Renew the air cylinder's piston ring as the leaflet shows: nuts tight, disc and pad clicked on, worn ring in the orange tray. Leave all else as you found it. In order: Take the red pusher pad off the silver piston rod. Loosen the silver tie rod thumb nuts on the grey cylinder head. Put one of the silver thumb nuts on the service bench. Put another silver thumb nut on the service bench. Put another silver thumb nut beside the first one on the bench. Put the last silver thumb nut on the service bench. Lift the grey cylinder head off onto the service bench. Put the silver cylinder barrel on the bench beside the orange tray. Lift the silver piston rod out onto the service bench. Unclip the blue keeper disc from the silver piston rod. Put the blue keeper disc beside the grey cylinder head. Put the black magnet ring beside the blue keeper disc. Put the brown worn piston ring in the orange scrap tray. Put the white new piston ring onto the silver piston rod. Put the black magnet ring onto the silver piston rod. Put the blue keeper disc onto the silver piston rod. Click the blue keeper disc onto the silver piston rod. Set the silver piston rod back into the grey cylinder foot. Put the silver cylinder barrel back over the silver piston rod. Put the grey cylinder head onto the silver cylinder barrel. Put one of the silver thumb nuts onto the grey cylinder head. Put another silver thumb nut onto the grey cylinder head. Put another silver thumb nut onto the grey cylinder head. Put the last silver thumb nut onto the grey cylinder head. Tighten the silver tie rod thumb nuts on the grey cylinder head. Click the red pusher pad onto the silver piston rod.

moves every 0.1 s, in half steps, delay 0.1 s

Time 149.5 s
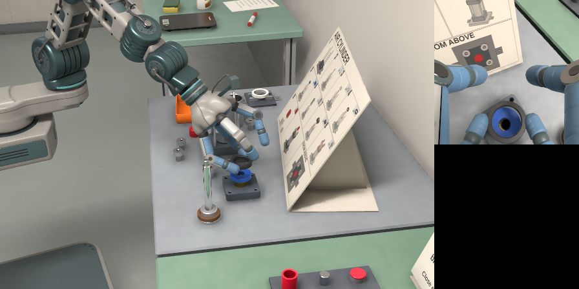C531 R508666519564571470425550457067t500457658i542500657m500544658r456500658e419584579

R498500501m500486496r514500496
hold
Rm500485496r515500496
R501498502
R501506502
R500520500
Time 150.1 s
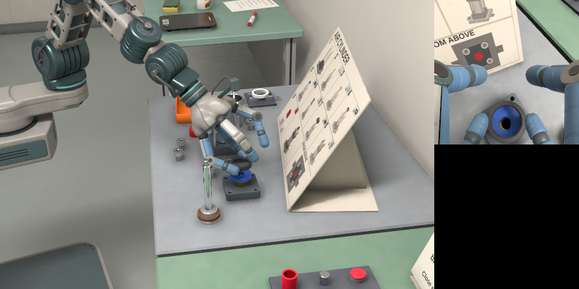C531 R508667520564571470425550457067t500457658i542500657m500544658r456500658e419585579

R499528498r515500496
R499522498m500484496
R500514500t500497500i503500500m500488496r512500496
hold
hold
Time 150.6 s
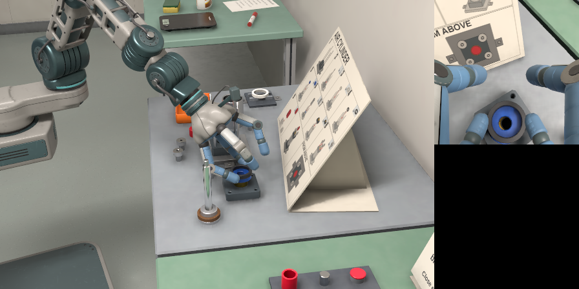C531 R508672519564571470425550457069t500456658i544500657m500544658r456500658e421586577

R499500498m500488497r511500497
Rt500497500i503500500m500491497r508500497
R499498498m500492497r507500497
R502496499t500496500i504500500m500495498r505500498
Rm500496498r504500498
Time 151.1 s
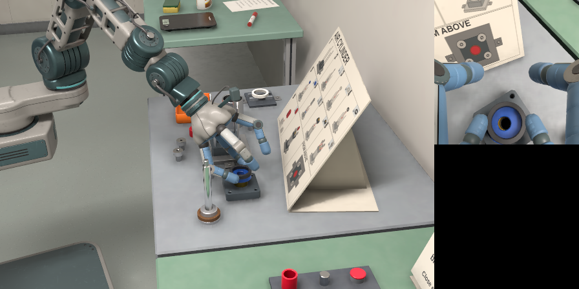C531 R508672519564571470425550457073t500452658i547500657m500544656r455500656e421586577

R502498499t500496500i505500500m500500499r500500499
R502498499m500501500r499500500
Rm500502500r498500500
Rm500503501r497500501
Rm500504501r497500501
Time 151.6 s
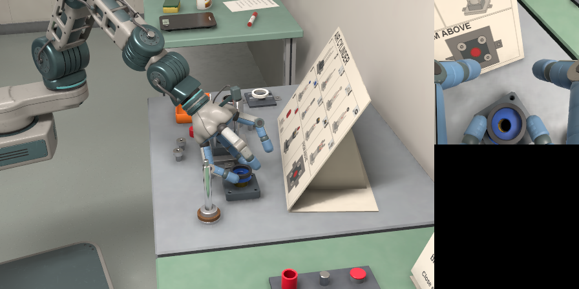C531 R509671519564571470425550457079t500448658i552500657m500547656r453500656e421586577

Rm500504501r496500501
Rm500504501r496500501
R500496500
R500478500
R498460501
R488456499m500501500
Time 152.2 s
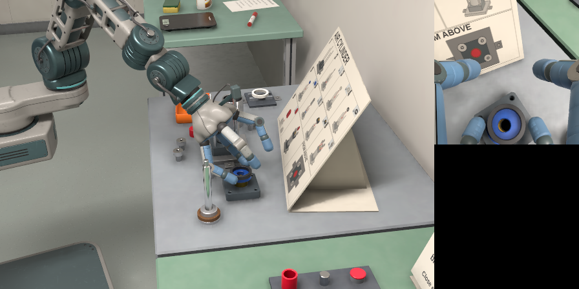C531 R509670519564571470425550457084t500448658i552500657m500552658r448500658e420586578

R474458497
R448454494
R428444488
R424434477
R433432459
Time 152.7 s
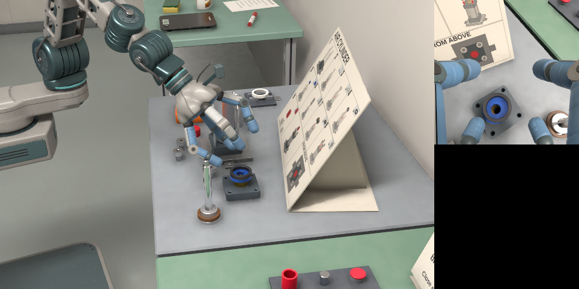C531 R499657518564571470425550457085t500448658i552500657m500552658r448500658e411579582

R452436439
R471448427
R487490431
R493538444i499500500m500499500
R498576463
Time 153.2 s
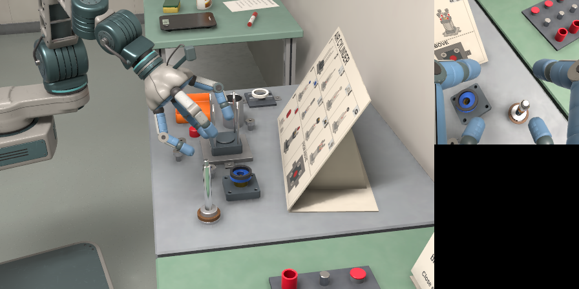C531 R487644503564571470424550457085t500448658i552500657m500552658r448500658e406577577

R498598479
R497608490
R498604496
R500584500
R501560502
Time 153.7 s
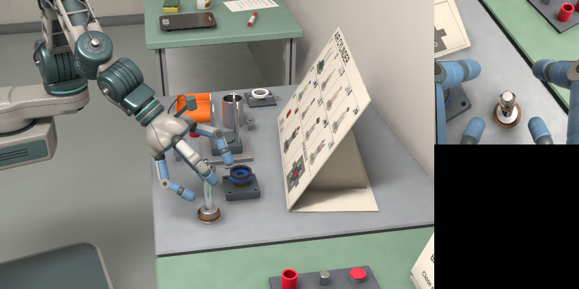C531 R487668497564571471425550457084t500448658i552500657m500552658r448500658e411584565

R498530501
R497510499
hold
hold
hold
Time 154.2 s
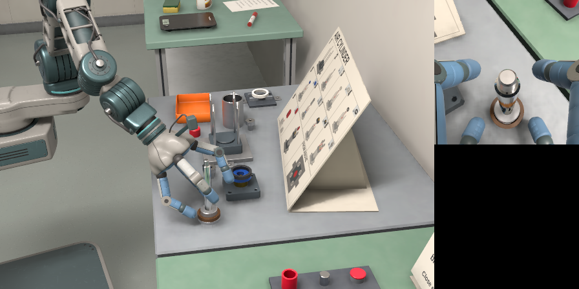C531 R487676497564571470425550457084t500448658i551500657m500552658r448500658e412586562

R505506497
R513514494
R516518492e512518492
R514516493
R512516497
R509516496
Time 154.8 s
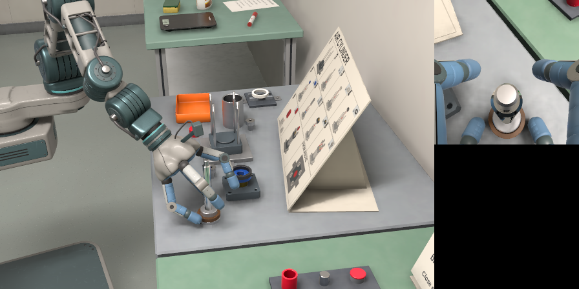C531 R490679496564571470425550457084t500448658i551500657m500552658r448500658e415589560

R505510497
R502502499
hold
Rt500501500r501500500
Rt500507499i490500499m500490499r510500499
Rt500516497i477500495m500476495r524500495
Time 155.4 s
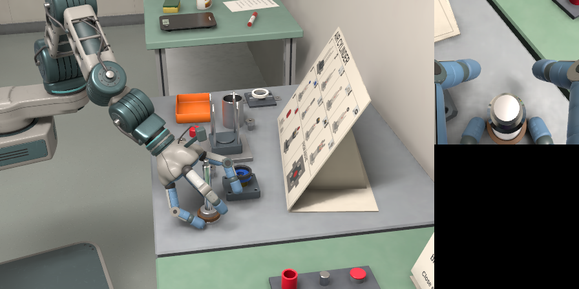C531 R491682495564571470425550457084t500448658i551500657m500551658r448500658e416591559

Rt500524493i464500488m500463488r536500488
Rt500517495i475500492m500473491r527500491
Rt500491503i514500504m500503501r497500501
Ri524500508m500504501
Rm500504501r497500501
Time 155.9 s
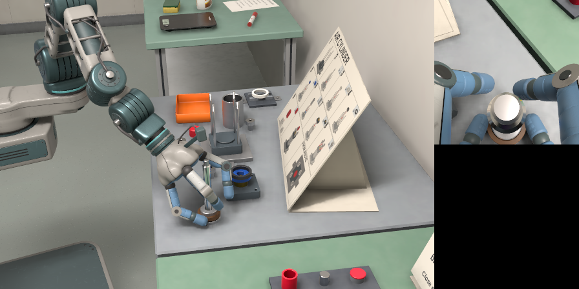C531 R491682495564571470425550457062t500463655i529500653m500545657r455500657e416591559

Rt500495501r499500500
Rm500501500
Rt500502500i499500500m500499500r501500500
Rt500506499i492500499m500492499r508500499
Rt500511497i484500496m500484496r516500496
Rt500516495i475500492m500474492r526500492
